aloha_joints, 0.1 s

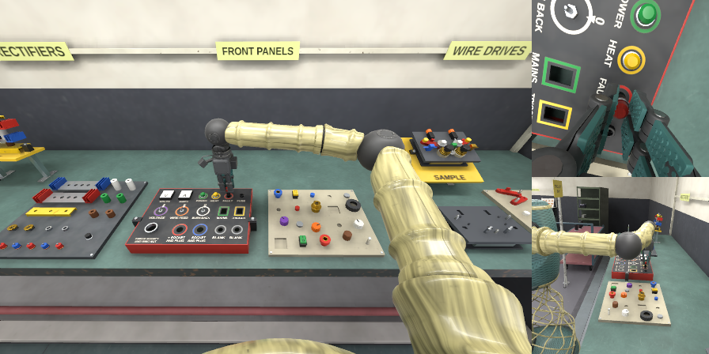R joints 92 27 89 94 -88 -89 -10, 761 4 902, 1 0 -100, 98 -21 1, 15. Torso joints 566. Base. Head -12 38. Camera 123 -18 1429, 77 -16 -61, -21 -98 0
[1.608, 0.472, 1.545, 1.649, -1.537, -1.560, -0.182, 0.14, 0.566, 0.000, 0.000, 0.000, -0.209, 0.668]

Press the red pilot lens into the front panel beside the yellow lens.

[1.608, 0.473, 1.545, 1.649, -1.537, -1.559, -0.182, 0.00, 0.566, 0.000, 0.000, 0.000, -0.208, 0.668]
